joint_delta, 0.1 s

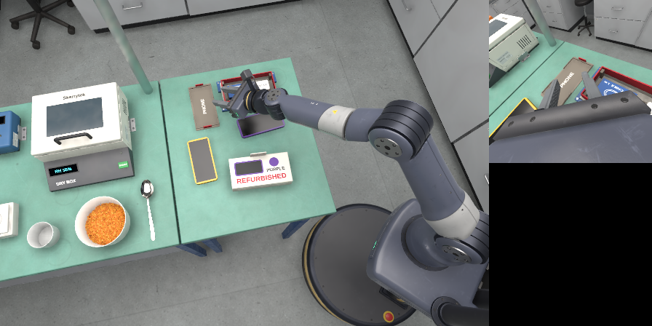R joints 4 58 62 -93 -8 -91, 822 -16 84, 86 8 -50, 9 -100 -1, 45. Torso joints 519. Base. Camera 454 383 977, 19 -27 -94, -83 -56 -1

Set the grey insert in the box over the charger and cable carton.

R447502499563636509500 B500500500
